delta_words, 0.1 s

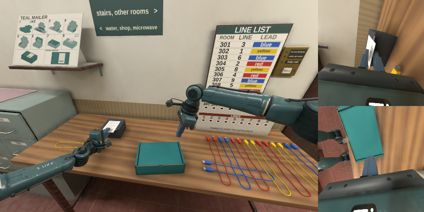R 92 353 410, -23 97 1, -1 -1 100, 0. L -302 439 534, 12 16 98, -3 99 -16, 15. Base. Head 0 27. Camera 1336, 0 45 89, 100 0 0

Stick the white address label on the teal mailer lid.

R right 0 open 1 L right 0 tipaway 0 close 15 B500500500
